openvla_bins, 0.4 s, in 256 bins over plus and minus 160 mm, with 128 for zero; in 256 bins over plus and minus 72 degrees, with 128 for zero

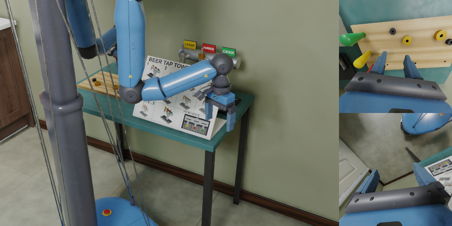R 180 31 1402, 2 86 50, -64 -37 67, 94. L -245 -224 2072, 3 86 51, -72 -34 61, 48. Base. Camera 969, -1 -86 -50

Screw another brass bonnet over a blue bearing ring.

128 128 128 128 128 128 255 97 154 145 127 109 119 129 128 128 128
